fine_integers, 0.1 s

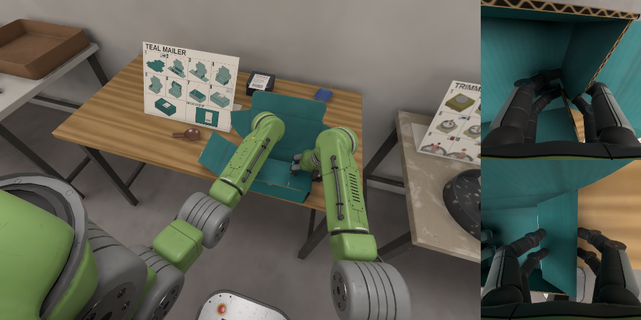R 585 -55 851, 30 12 -95, 3 -99 -12, 46, tips 18 -30 147, 18 32 147, -18 32 146, -18 -30 147. L 576 156 798, 7 26 -96, -4 97 26, 0, tips 18 8 147, 18 -5 145, -18 -5 145, -18 9 147. Base. Camera 99 22 1501, 57 19 -80, 31 -95 0
58523,-5487,85110,-29837,-172,-4664,4551,1835,-2986,14674,1842,3165,14705,-1842,3168,14617,-1842,-3040,14682,57649,15580,79785,-551,30428,3984,0,1762,809,14726,1842,-539,14483,-1842,-546,14451,-1842,863,14651,0,0,0

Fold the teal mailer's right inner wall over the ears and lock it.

59042,-5243,84006,-29845,-232,-6526,4381,1835,-2959,14672,1842,2946,14687,-1842,2847,14572,-1842,-2995,14683,57515,15620,78629,-535,30517,3968,0,1805,-694,14034,1842,834,13885,-1842,786,13828,-1842,-937,13816,1,-1,1
